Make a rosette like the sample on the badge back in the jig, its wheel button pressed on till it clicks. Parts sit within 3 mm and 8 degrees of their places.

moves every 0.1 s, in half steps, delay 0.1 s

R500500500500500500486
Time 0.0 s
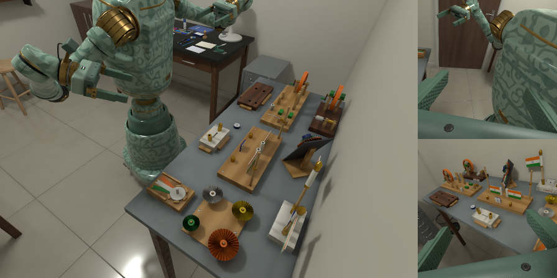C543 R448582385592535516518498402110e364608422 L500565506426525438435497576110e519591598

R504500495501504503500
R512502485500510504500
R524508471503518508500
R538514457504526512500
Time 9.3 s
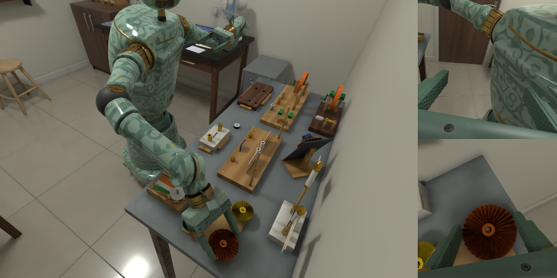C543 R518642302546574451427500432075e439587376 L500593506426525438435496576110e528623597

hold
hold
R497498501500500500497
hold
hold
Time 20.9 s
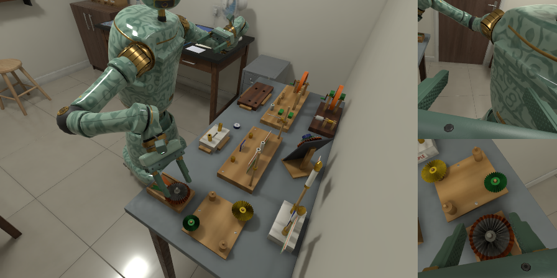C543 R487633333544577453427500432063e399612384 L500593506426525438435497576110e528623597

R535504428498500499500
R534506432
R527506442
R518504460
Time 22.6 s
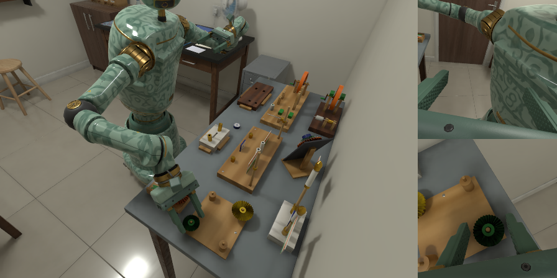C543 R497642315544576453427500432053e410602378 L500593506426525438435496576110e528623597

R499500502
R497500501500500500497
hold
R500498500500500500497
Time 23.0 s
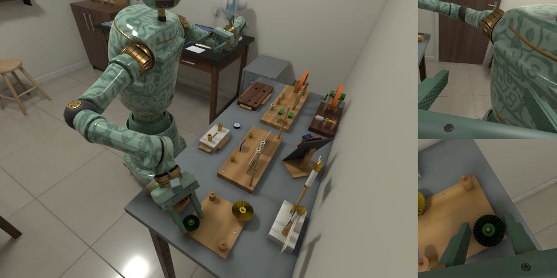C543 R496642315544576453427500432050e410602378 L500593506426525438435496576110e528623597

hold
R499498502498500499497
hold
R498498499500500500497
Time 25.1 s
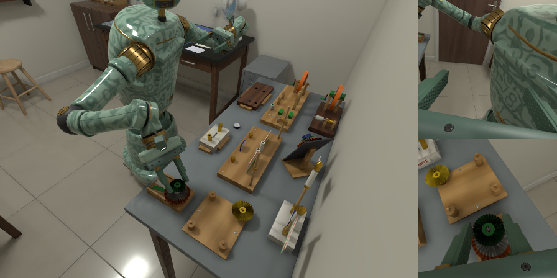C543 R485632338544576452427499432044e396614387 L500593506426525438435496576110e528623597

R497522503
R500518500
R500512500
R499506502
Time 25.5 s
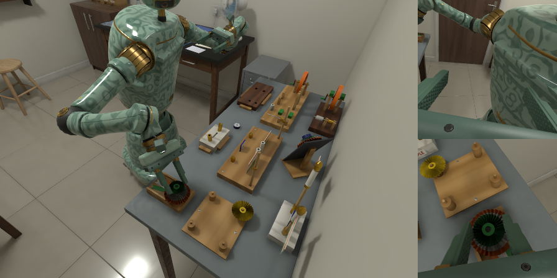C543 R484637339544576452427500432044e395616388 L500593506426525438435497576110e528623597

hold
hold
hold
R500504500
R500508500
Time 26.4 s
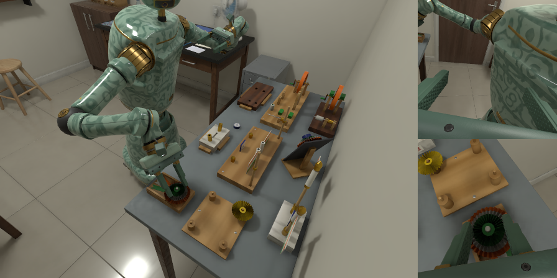C543 R484639339544576453427500432058e394617388 L500593506426525438435496576110e528623597

hold
hold
R500494500
R500488500
hold
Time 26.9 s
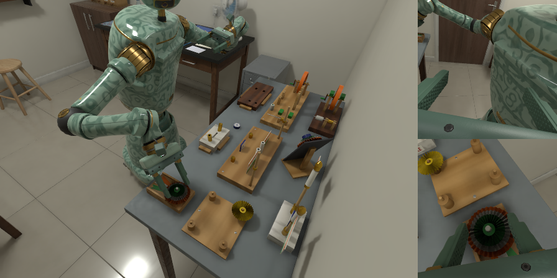C543 R485638339544576453427500432058e395617388 L500593506426525438435496576110e528623597

hold
hold
R499488502
R502476505
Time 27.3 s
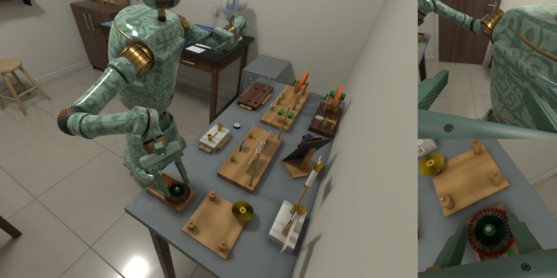C543 R484637339544576453427500432058e395616388 L500593506426525438435496576110e528624597

R510466519
R519464538499498502497
R534470561499496502500
R546484580500496500500
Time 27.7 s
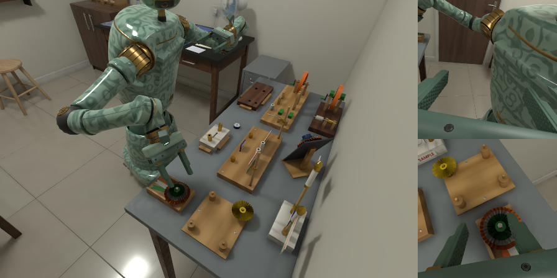C543 R490630349545576453428499431055e397612385 L500593506426525438435497576110e528623597

R551494589502492501500
R551500593502488501500
R554504597502488501500
R554504597502488501500
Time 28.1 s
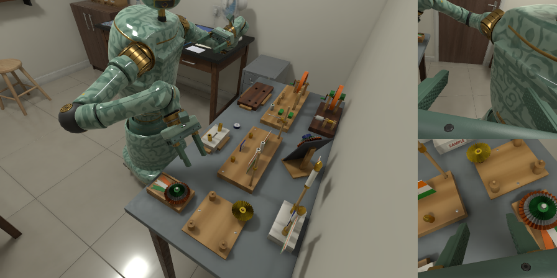C543 R500630366547577456432499426055e405606381 L500593506426525438435496576110e528623597

R554504597502486501500
R552504596502486501500
R552504596502486501500
R554502597502488501500
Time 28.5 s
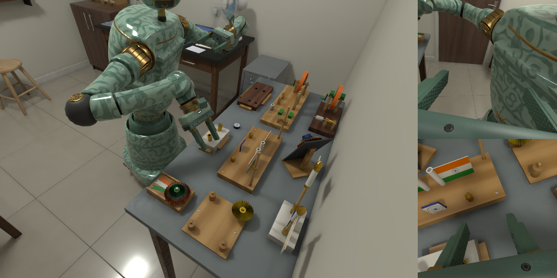C543 R513631388551577461440499420055e419592376 L500593506426525438435496576110e528623597

R554504597504488501500e601418499
R555504595504486501500e605428512
R554504597502486501500e609440519
R556502597502486501500
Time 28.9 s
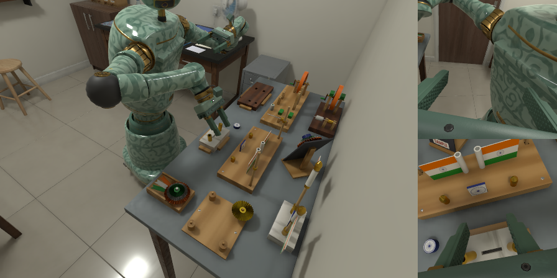C543 R523632406553578466446499416055e441575378 L500593506426525438435496576110e528623597

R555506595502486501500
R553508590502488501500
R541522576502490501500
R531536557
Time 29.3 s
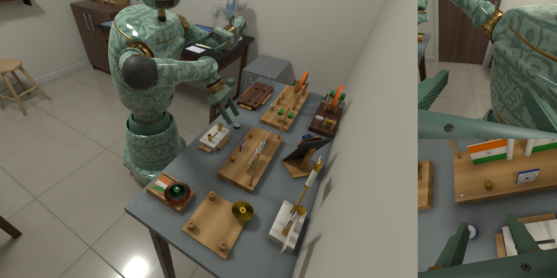C543 R534635424554579471453499412055e462568386 L500593506426525438435497576110e528623597

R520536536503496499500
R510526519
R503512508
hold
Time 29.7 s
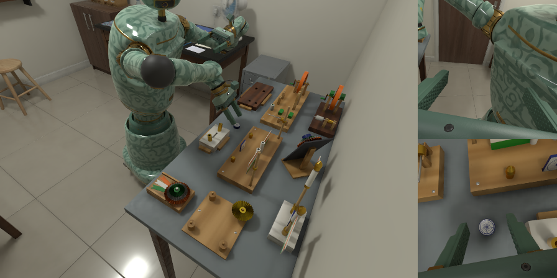C543 R537641430555579472455500411055e469570389 L500593506426525438435497576110e528623597

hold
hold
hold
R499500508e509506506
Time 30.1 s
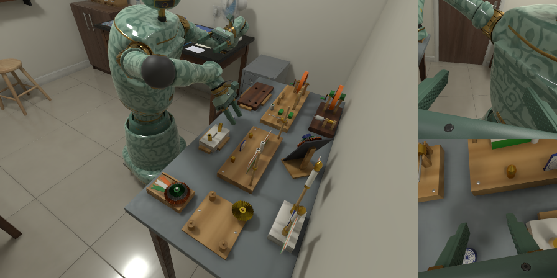C543 R537641430555579472455500411055e469570389 L500593506426525438435496576110e528623597

R499502519e516504508
R499504530e527498519
R499510536500500500485e532502521
R499522525
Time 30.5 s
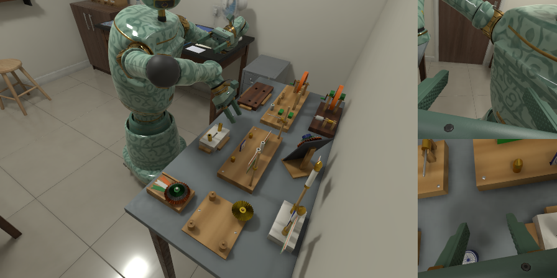C543 R537642435555579472455500411051e474571392 L500593506426525438435497576110e528623597

R497532512
R499530502
R500522500
R497512501
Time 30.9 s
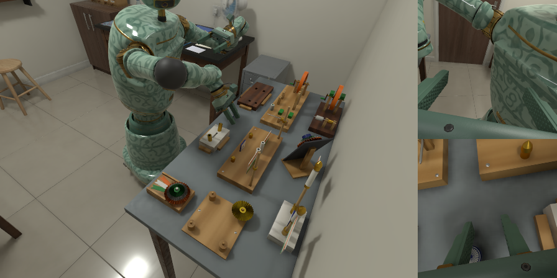C543 R537649436555579472455500411040e477574393 L500593506426525438435496576110e528623597

hold
hold
R500498500500500500460
hold
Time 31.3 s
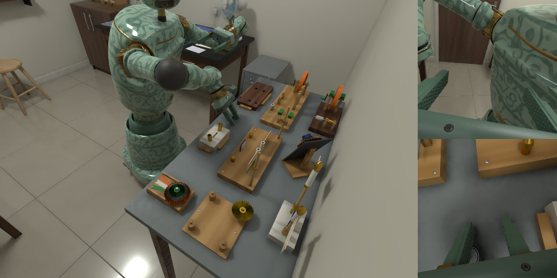C543 R536649436555579472455500411040e477574393 L500593506426525438435497576110e528623597

hold
hold
hold
hold
R500488500500494500540
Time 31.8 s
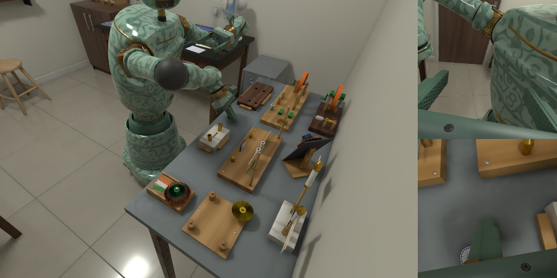C543 R537649436555579472455500411000e477574393 L500593506426525438435496576110e528623597

R499478504500488500540
R495470513500478500540
R490468524500470500500
R483474536500466500500
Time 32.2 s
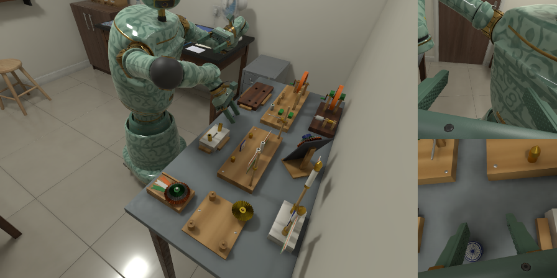C543 R536643439558579481468500405054e473571391 L500593506426525438435497576110e528623597

R477486547500468500500
R479494541500474500500
R486498529500482500500
R492498514
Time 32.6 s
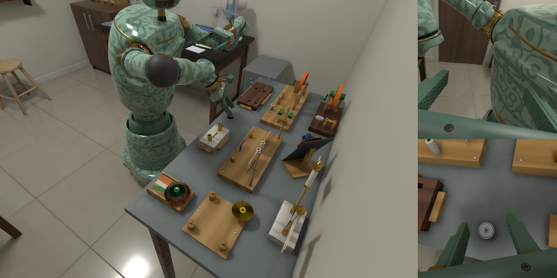C543 R532641447561579492487500401054e472570390 L500593506426525438435496576110e528623597

hold
hold
hold
R502506501500500500486
R504514501
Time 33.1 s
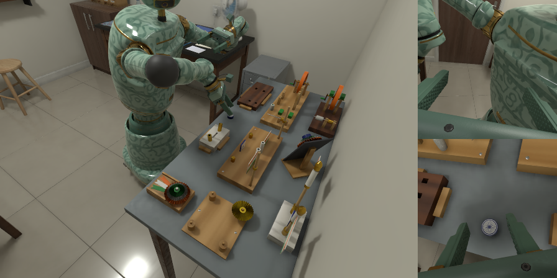C543 R532642448561579492488500401051e472571391 L500593506426525438435497576110e528623597

R506522500
R506528500
R504526501
R500518500
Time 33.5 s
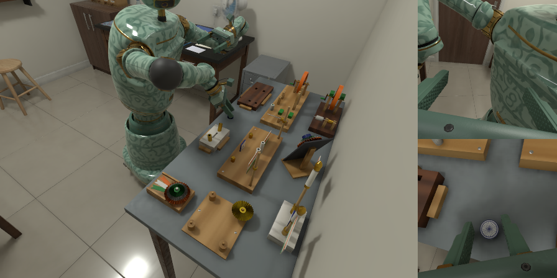C543 R533648448561579492488500401040e475574391 L500593506426525438435496576110e528623597

R500508500
hold
hold
R498498499500500500460
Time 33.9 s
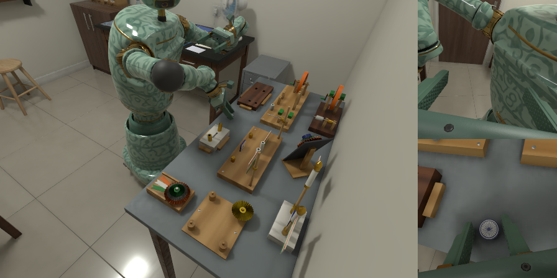C543 R533648448561579492488500401040e475574391 L500593506426525438435497576110e528623597

hold
hold
hold
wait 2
R500488500500502500500
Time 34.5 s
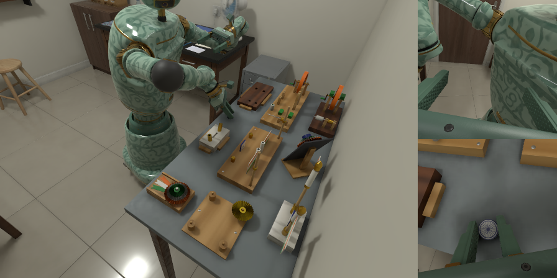C543 R533648448561579492488500401027e475574391 L500593506426525438435496576110e528623597

R498474499500504500500
R497448497500508500500
R494430489500514500500e480464496
R487426469500518500500
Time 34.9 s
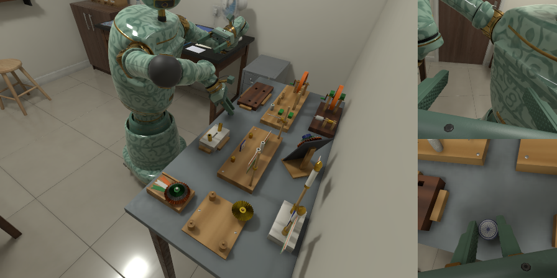C543 R533639447560579489482500402027e472569391 L500593506426525438435497576110e527623597

R478436446500520500500
R470456419500520500500
R464476402498520499500
R458488395498520499500e398534453
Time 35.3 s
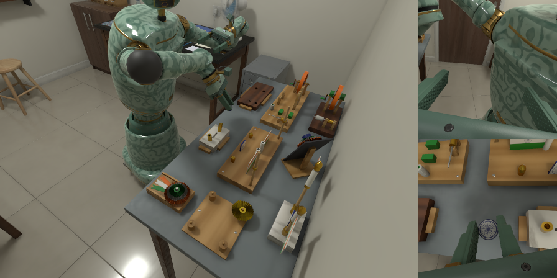C543 R527629431558579481469500405027e456567384 L500593506426525438435496576110e527623597

R458490393500522500500
R457492391499522502500
R457494392497520501500
R454496394498520499500
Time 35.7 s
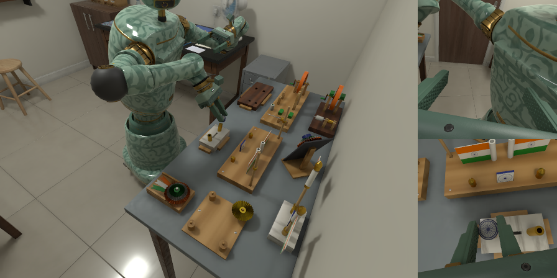C543 R518627409555579473455500411027e434577376 L500593506426525438435497576110e528624597

R455496392498520499500
R453498391497518501500
R452500393497518501500
R451502395498516499500e431578518
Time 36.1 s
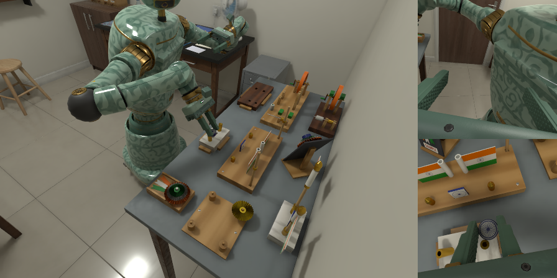C543 R508627387551579466444500417027e415596377 L500593506426525438435497576110e528624597

R450502394500516500500e442564522
R447504395499516502500
R449506396497514501500
R447506395497514501500
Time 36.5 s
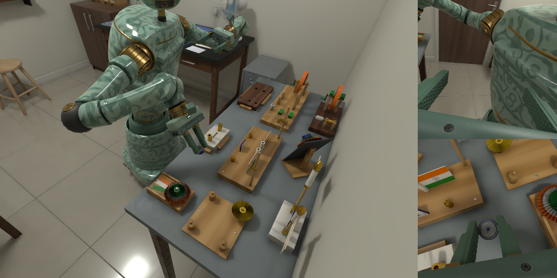C543 R498628365547579462436501423027e404608381 L500593506426525438435496576110e528624597

R446506392497516501500
R449506400497514501500
R456506411497512501500
R464512432498510499500
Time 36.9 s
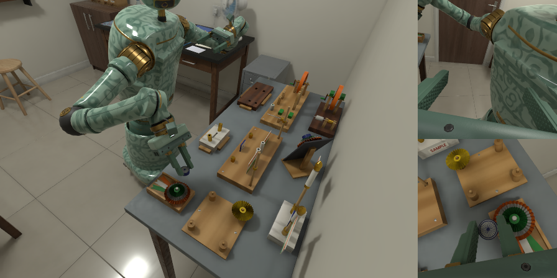C543 R488630345543579457429501429027e399614385 L500593506426525438435497576110e528624597

R477516454498508499500
R487522478
R495524491
R498520499
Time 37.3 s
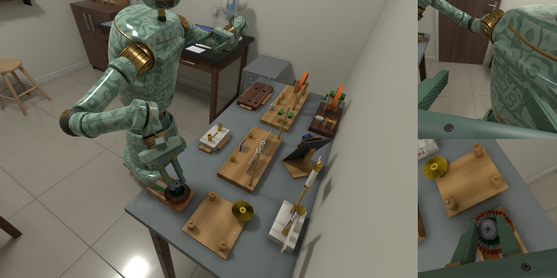C543 R484635339542579455427500432027e398616386 L500593506426525438435496576110e528624597

R499514502
R499508502
hold
hold
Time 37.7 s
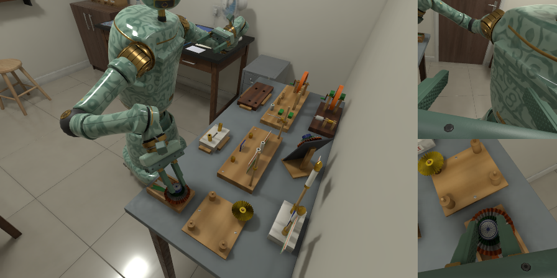C543 R484637339542579455427500432027e397617387 L500593506426525438435497576110e528624597

hold
hold
R500500500500500500510
hold
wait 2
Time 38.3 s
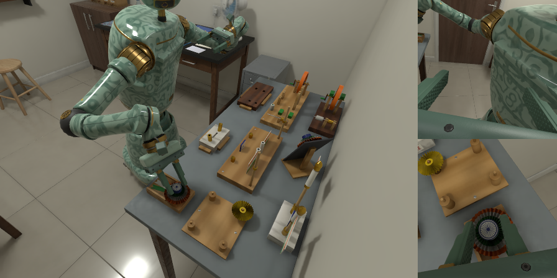C543 R485637339542579455427500432037e397617387 L500593506426525438435497576110e528624597

hold
R497492501
R497486501
R499484502
R500486500
hold
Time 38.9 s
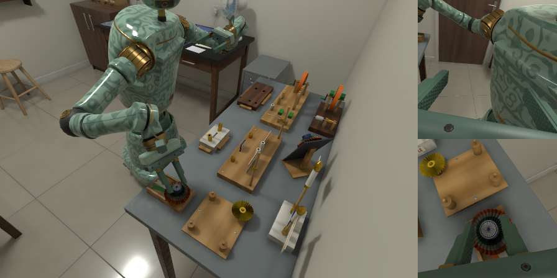C543 R485634339542579455427500432037e398616386 L500593506426525438435496576110e528624597

hold
hold
R499498502500500500476
hold
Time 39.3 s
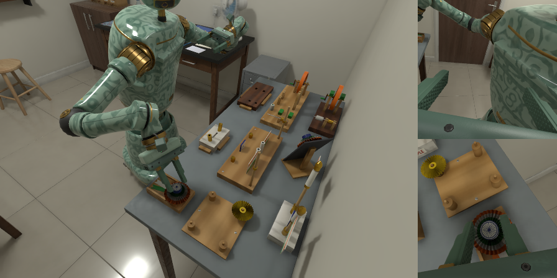C543 R484634339542579455427500432016e398616386 L500593506426525438435496576110e528624597

hold
hold
R498502499
R498508499
R500514500
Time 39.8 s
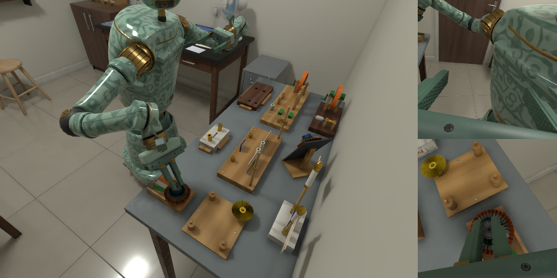C543 R484634339542579455427500432013e397616386 L500593506426525438435497576110e528624597

R501516498
R501520498
R501526498
R501528498
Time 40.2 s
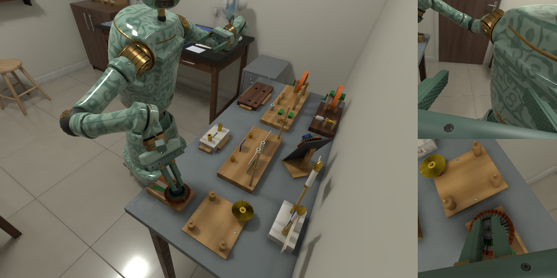C543 R484635339543578454427500432013e397617387 L499593507426525438435497576110e528623597

hold
R501522496
R501512498
R500502500
